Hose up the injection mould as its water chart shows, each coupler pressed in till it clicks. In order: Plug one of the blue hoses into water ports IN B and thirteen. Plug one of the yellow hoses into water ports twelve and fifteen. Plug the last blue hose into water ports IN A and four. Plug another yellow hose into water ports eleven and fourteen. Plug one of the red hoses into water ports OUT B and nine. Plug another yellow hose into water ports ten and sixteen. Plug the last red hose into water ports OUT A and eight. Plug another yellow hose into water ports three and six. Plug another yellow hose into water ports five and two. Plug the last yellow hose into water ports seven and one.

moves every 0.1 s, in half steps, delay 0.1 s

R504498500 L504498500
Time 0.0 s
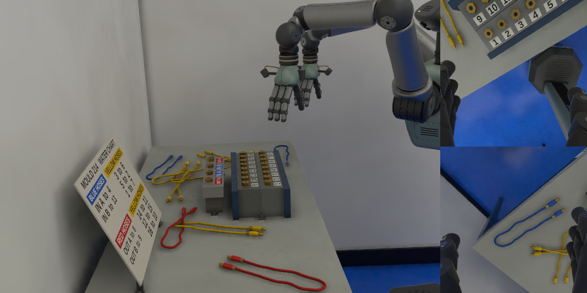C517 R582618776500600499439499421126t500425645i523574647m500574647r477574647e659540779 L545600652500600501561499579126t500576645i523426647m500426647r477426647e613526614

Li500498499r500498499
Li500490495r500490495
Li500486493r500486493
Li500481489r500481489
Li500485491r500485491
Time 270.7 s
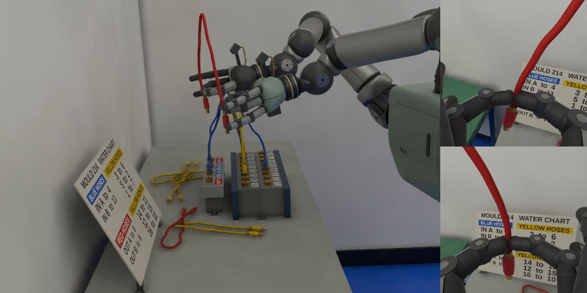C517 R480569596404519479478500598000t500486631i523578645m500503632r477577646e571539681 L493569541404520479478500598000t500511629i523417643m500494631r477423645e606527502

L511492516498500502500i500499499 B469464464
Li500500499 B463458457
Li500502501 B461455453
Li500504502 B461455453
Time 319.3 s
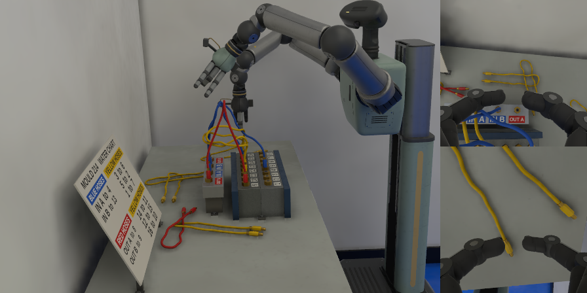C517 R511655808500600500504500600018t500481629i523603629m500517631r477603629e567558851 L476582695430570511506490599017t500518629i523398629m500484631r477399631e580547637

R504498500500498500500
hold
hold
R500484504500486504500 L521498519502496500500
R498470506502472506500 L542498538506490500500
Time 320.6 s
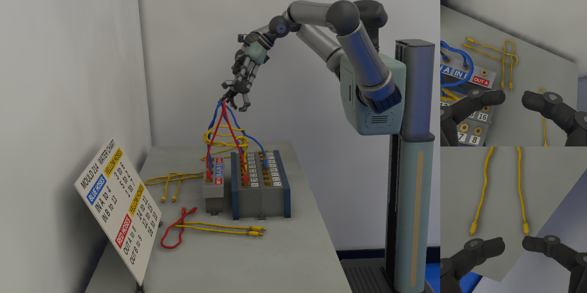C517 R509634812485599505438487577018t500481629i523603629m500517631r477603629e577546852 L507582726429570504480475595017t500518629i523398629m500484631r477399631e587530653

R500486502504488502500 L552498546508488498500e516474547
L535500531506492500500
L519500515502496500500
R502498496500500500500
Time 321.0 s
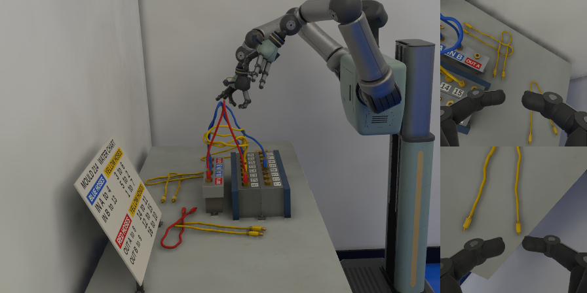C517 R508632813483598506432484572018t500481629i523603629m500517631r477603629e579544851 L516582735429570501472470591017t500518629i523398629m500484631r477399631e591524664

hold
hold
R502498500
hold
hold
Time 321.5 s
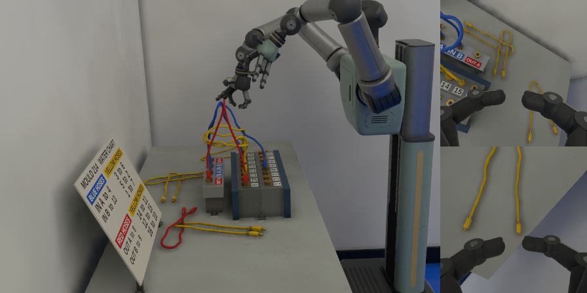C517 R508632813483598506432484572018t500481629i523603629m500517631r477603629e579544851 L516582735429571501472470591017t500518629i523398629m500484631r477399631e591523665

L504498498
hold
hold
hold
B502500495
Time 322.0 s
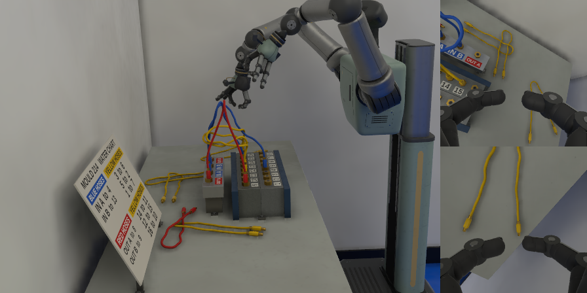C517 R508632813483598506432484572018t500481629i523603629m500517631r477603629e579544851 L516582735429571501472470591017t500518629i523398629m500484631r477399631e591523665

B508502482
B516504464
B523505450
B527506442
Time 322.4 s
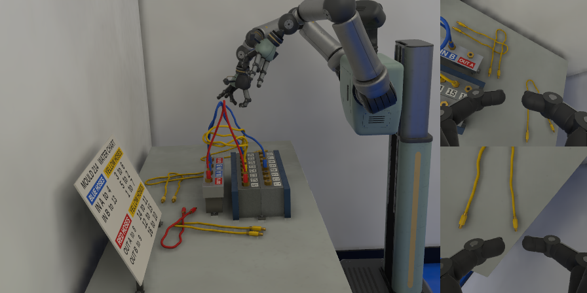C517 R509631820483598507436484575018t500481629i523603629m500517631r477603629e581544854 L513581741429570505477470593017t500518629i523398629m500484631r477399631e583523667

B528506441
B525505447
B518504461
B509502478
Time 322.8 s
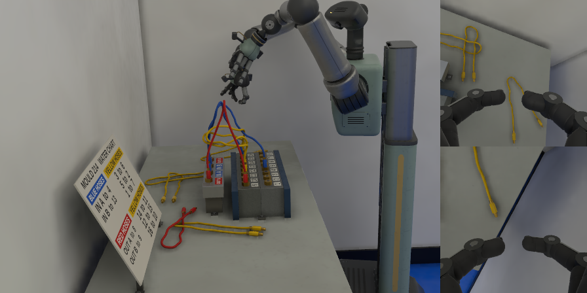C517 R510632840485598510450484585018t500481629i523603629m500517631r477603629e589544862 L501582763432571517493471595017t500518629i523398629m500484631r477399631e559523677

hold
hold
hold
hold
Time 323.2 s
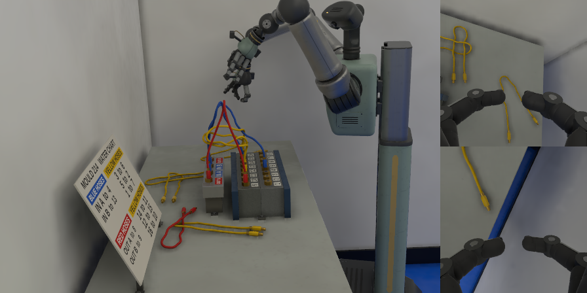C517 R513631845485598510453484587018t500481629i523603629m500517631r477603629e591544864 L501582767432571519497470595017t500518629i523398629m500484631r477399631e554523680

hold
hold
hold
hold
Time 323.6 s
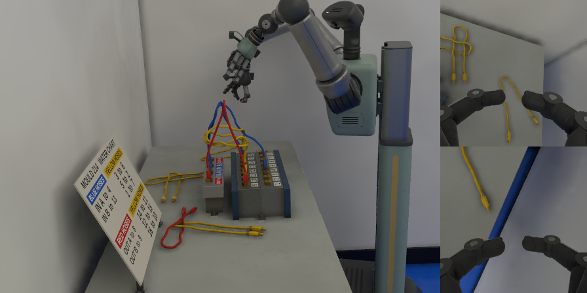C517 R512632845485598510453484587018t500481629i523603629m500517631r477603629e591544863 L500582768432571519496470595017t500518629i523398629m500484631r477399631e554523680

hold
R500502494
R493516476500500494500
R488532452499500486500
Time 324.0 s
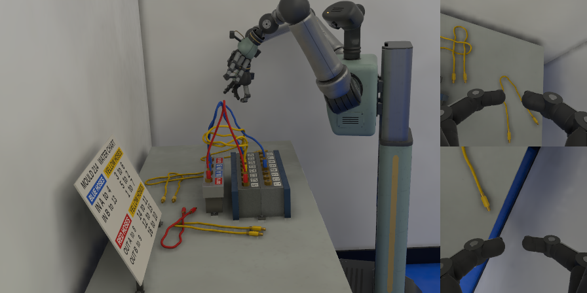C517 R512632844485598510453484587018t500481629i523603629m500517631r477603629e591544863 L500582767432571519496470595017t500518629i523398629m500484631r477399631e554523680

R481554435499500480500
R481574429499500478500
R484590443499500482500
R491592464500502488500
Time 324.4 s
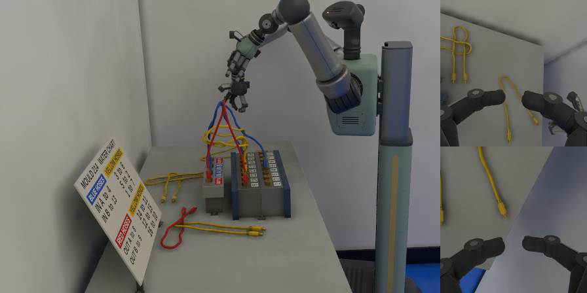C517 R509643832499599510451491587018t500481629i523603629m500517631r477603629e575548853 L500582767432571519496470595017t500518629i523398629m500484631r477399631e554523680

R497580482500500492500
R500556492500500496500
R500528496500500498500
hold
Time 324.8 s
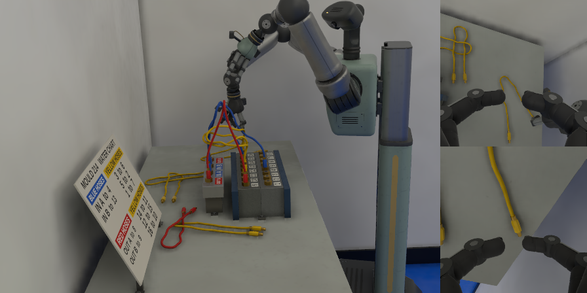C517 R508660827506599510451494587018t500481629i523603629m500517631r477603629e565557849 L500582767432571519496470595017t500518629i523398629m500484631r477399631e554523680

hold
hold
R504520502502500502500
R504544504506498504500
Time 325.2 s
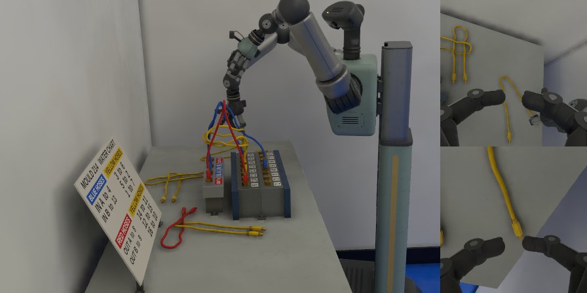C517 R507662827507599510451494587018t500481629i523603629m500517631r477603629e564558849 L500582767432571519496470595017t500518629i523398629m500484631r477399631e554523680

R506558504508498504500
R504558502506500504500
R504552500504500504500
R504546500
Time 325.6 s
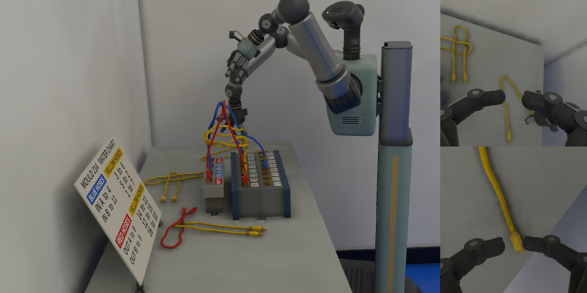C517 R508673828504599515451489586018t500481629i523603629m500517631r477603629e561563849 L500582767432571519496470595017t500518629i523398629m500484631r477399631e554523680

R504540500
R502534500
R502520500
Rt500500502m500498500
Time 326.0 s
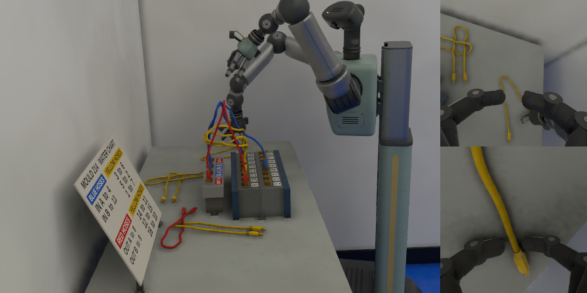C517 R508682828504599515451488586017t500483627i523603629m500517631r477603629e558569849 L500582767432571519496470595017t500518629i523398629m500484631r477399631e554523680

Rt500502503m500495500
Rm500495500
Rt500502503m500495500
Rt500502503m500495500
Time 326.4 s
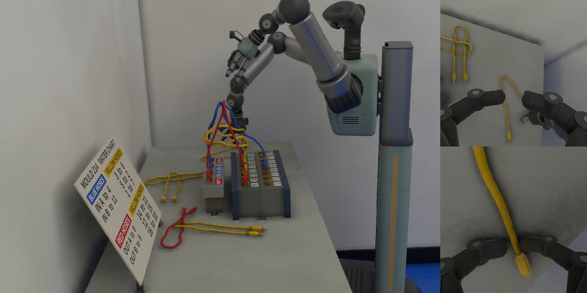C517 R508682828503599515451489586010t500485626i523603629m500513631r477603629e558569849 L500582767432571519496470595017t500518629i523398629m500484631r477399631e554523680

Rm500495500
Rt500502502m500495500
R502508504502500500500t500502502m500495500
Rt500502502m500495500
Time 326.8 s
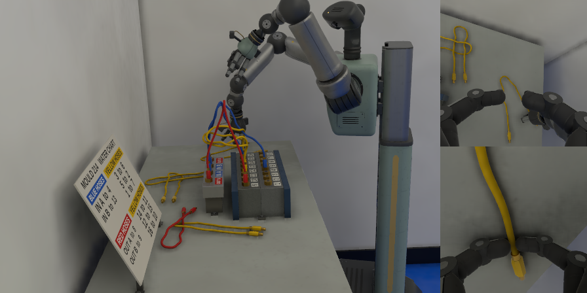C517 R508682828503599515451488586004t500488627i523603629m500509631r477603629e558569849 L500582767432571519496470595017t500518629i523398629m500484631r477399631e554523680

Rt500499501m500498499
Rt500501500i500499501m500495497r500497503
Rt500503499i500495504m500492495r500494505
Ri500492507m500491495r500494505
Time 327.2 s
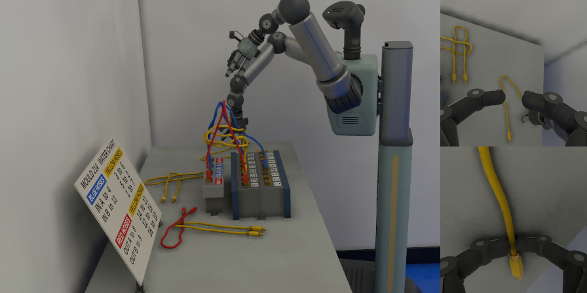C517 R508682828503599516451488586003t500488627i523602629m500509630r477603629e558569849 L500582767432571519496470595017t500518629i523398629m500484631r477399631e554523680

Rr500494505
Ri500494505m500491496r500494505
Ri500494505r500493505
Ri500495504r500493505
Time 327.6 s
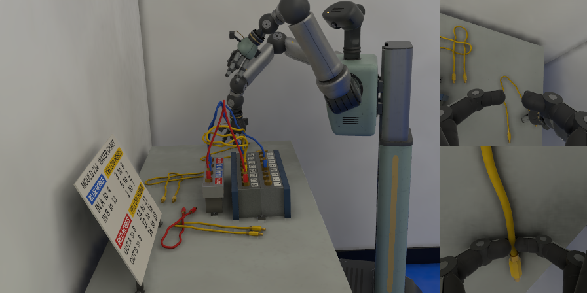C517 R508682828503599516451488586003t500488626i523595636m500508630r477595635e558569849 L500582767432571519496470595017t500518629i523398629m500484631r477399631e554523680

R504502502t500505499i500497502m500489494r500495504
R504482502498502498500t500510496i500500499m500481488r500496502
R502460502494508496500t500515491i500501499m500474479r500499500 L504502502500500498500
R500458502482518493500t500516490i500501499m500473478r500501499 L516512511498500490500
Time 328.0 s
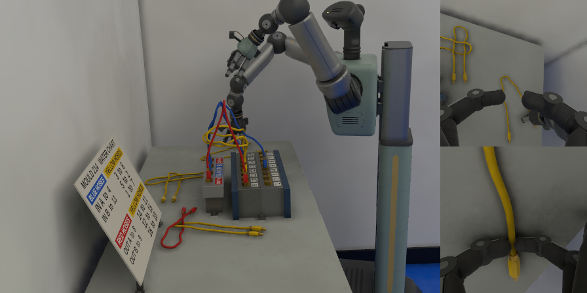C517 R508681828504599515451489586002t500489627i523589640m500508631r477589640e559568849 L500582767432571519496470595017t500518629i523398629m500484631r477399631e554523680

R502470502471528487500 L531526521493500482500
R500484504469534483500 L541542534491500472500
R498492506469536481500t500513492i500502498m500477482r500503498 L548554542489500464500e498496558
R498494504469534479500t500511494m500480486 L552562544488500460500e499498564
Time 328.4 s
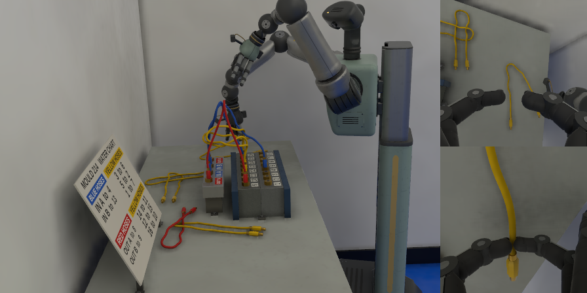C517 R508674828514599496468508594001t500489627i523585642m500507631r477585643e562569854 L506588772442580516493475596017t500518629i523398629m500484631r477399631e552524686

R502492502471530477500t500508497i500503498m500485491 L556564544488500460500
R502492500479524481500 L554572540488500460500
R500494498485518487500t500508496 L547580536491500462500
R500496498492510492500t500509495m500484489 L543590530491500466500
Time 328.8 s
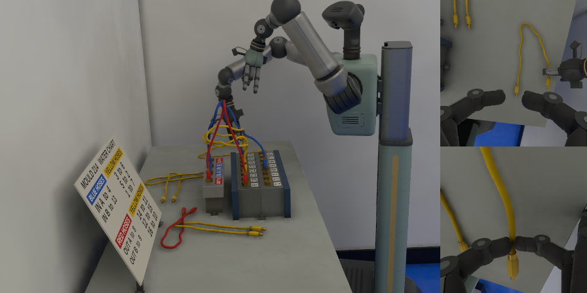C517 R508673829525593472493530595001t500489628i523585643m500508632r477584643e560575856 L517603782468594508486487598017t500518629i523398629m500484631r477399631e549525700

R502498498i500504498m500483488r500504497 L539598524491500468500
L533604521493500472500
Rm500482488 L527610515493500476500
L522614509495500480500
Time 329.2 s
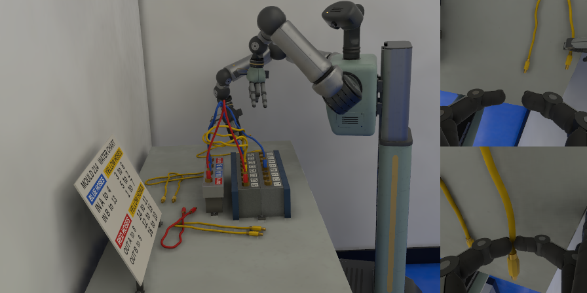C517 R508673829527591468498534594001t500489628i523587641m500508632r477584643e560577856 L526624788491600502484497599017t500518629i523398629m500484631r477399631e538536712

Ri500499500 L520616507495500482500
Rt500508495m500484489 L516608505497500484500
Ri500498501 L514596503497500486500
Ri500496502 L512574502498500490500
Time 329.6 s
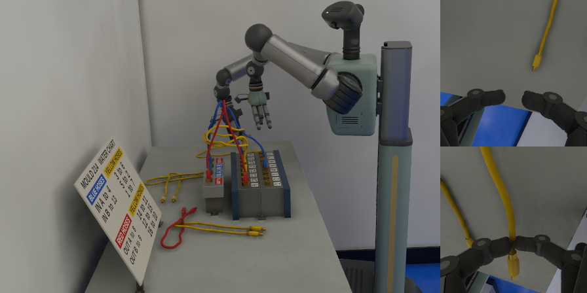C517 R508673829527591468498534594001t500489628i523587641m500508632r477584643e560577856 L530649791505600498484503599017t500518629i523398629m500484631r477399631e528551720

Ri500495503 L510552502500500492500
L506526500500500496500
Ri500496502
Rt500509495i500498501
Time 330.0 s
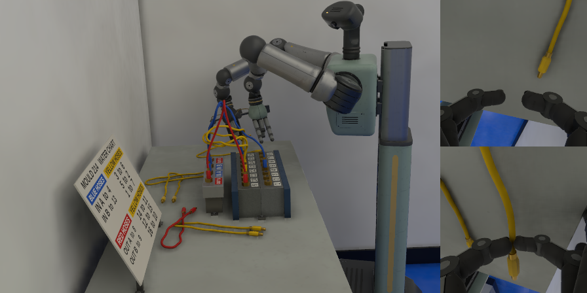C517 R508673829527591468498534594001t500489628i523584643m500508632r477584643e560576856 L532662791512599497484505599017t500518629i523398629m500484631r477399631e524559723

Ri500498501m500483489
Ri500497501m500483488
Rt500510494m500482487
R502498496 L500498496
R502498494i500495502m500481487
Rt500511494i500494503m500480486
Rt500512493m500479485
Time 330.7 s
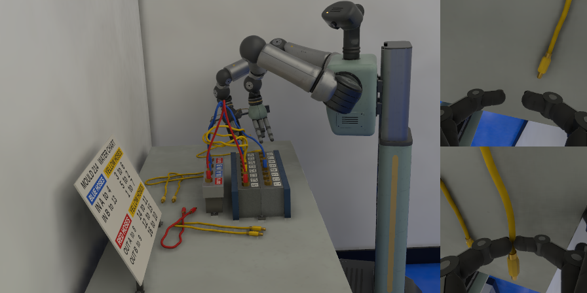C517 R508673829527591468498534594001t500489628i523584642m500508632r477584643e560577856 L532661791511599497484505599017t500518629i523398629m500484631r477399631e524559723

Rt500514491m500477482
Rt500515490m500474479
Rt500517488m500471475 L494506504500504500500
L481518519500508500500
Ri500494503 L467528535500512500500
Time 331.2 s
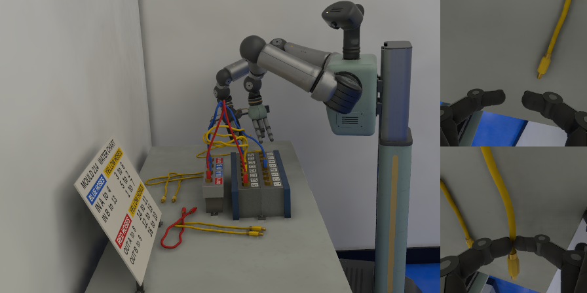C517 R508673829527591468498534594000t500489629i523584642m500507632r477584643e560577856 L531662792511599496485505599017t500518629i523398629m500484631r477399631e524559724

L458536546500516500500
L462540540500514500500
L475542527502510502500
L486546513502506502500
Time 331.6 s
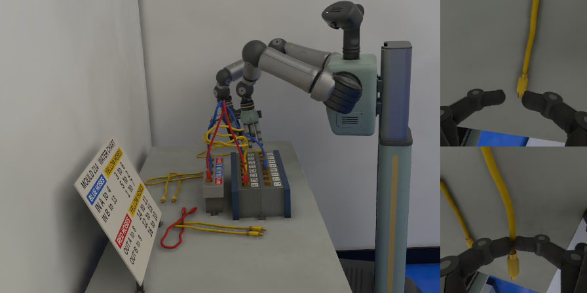C517 R508673829527591468498534594000t500489629i523584642m500507632r477584643e560577856 L523670800511599495496506600017t500518629i523398629m500484631r477399631e527565734

L494548502
L500546498
L502542498
L500530498
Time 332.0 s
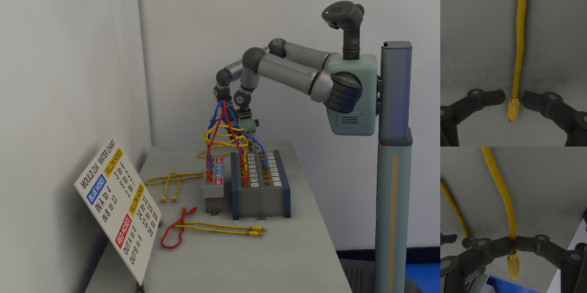C517 R508673829527591468498534594000t500489629i523584642m500507632r477584643e560577856 L521680802511599495498505600017t500518629i523398629m500484631r477399631e526572738

L502512496
Lt500501502
hold
Lt500502503m500499501
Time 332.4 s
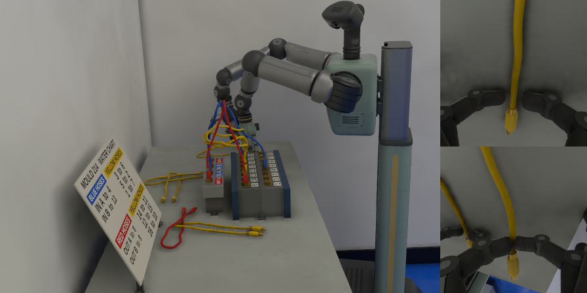C517 R508673829527591468498534594000t500489629i523584642m500507632r477584643e560577856 L521683803510599496498505600015t500517627i523398629m500484630r477399631e526574739

L502508496
Lt500502504m500499502
Lt500499502m500503501r500498498
Lt500497502m500504501
Lm500504501
L504508494m500504501
Lt500498502m500504501
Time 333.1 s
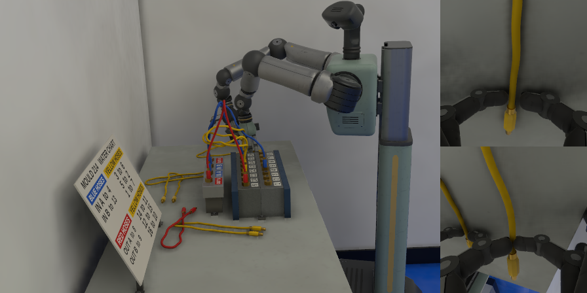C517 R508673829527591468498534594000t500489629i523584642m500507632r477584643e560577856 L521683803510599496498504600010t500514627i523398629m500487630r477400632e526574739

Lt500498502m500504501
Lt500498502m500504501
Lt500498502m500504501
Lt500497502
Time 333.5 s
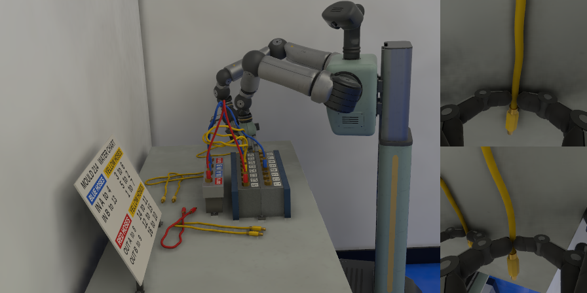C517 R508673829527591468498534594000t500489629i523584642m500507632r477584643e560577856 L521683803510599496498504600004t500512627i523398629m500491630r477400632e526574739

Lt500501501m500501500
Lt500499500i500502502m500504498r500499499
Lt500497499i500506505m500507497r500502502
Lt500496499m500508496r500505504
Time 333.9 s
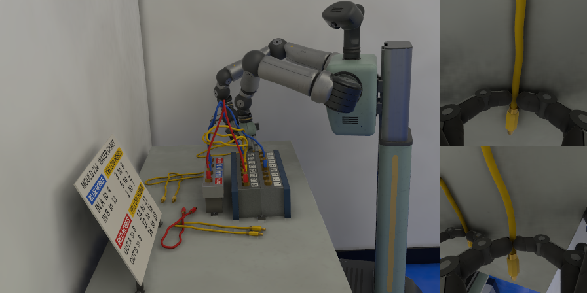C517 R508673829527591468498534594000t500489629i523584642m500507632r477584643e560577856 L521683803510599496498505600004t500512627i523398629m500491630r477400632e526574739

Li500506505r500507505
Li500506505r500507505
Lr500507505
Li500507505r500507504
